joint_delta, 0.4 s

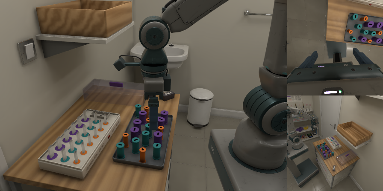R joints -5 -2 -5 128 0 55 0, 389 1 1114, -1 0 -100, 1 -100 0, 110. Torso joints 582. Base. Camera 414 533 1450, 0 -89 -46, -100 -1 1

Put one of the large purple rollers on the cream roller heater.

R502501498500500499499500 B523500467
